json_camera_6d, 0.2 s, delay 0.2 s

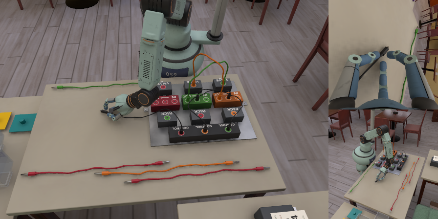R -250 4 1115, -74 24 62, -6 -95 30, 20, tips 0 -18 146, 16 9 146, -16 9 146. Base. Camera 884, 1 -65 -76
{"arm": {"position": [-0.250, 0.004, 1.115], "rotation": [-0.666, -0.184, -0.723, -0.061, -0.952, 0.299], "gripper": 0.020, "thumb": [0.000, -0.018, 0.146], "index": [0.016, 0.009, 0.146], "middle": [-0.016, 0.009, 0.146]}, "base": [0.000, 0.000, 0.000]}

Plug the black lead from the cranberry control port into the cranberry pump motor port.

{"arm": {"position": [-0.251, 0.011, 1.125], "rotation": [-0.668, -0.187, -0.720, -0.055, -0.953, 0.299], "gripper": 0.020, "thumb": [0.000, -0.018, 0.146], "index": [0.015, 0.009, 0.147], "middle": [-0.015, 0.009, 0.146]}, "base": [0.000, 0.000, 0.000]}
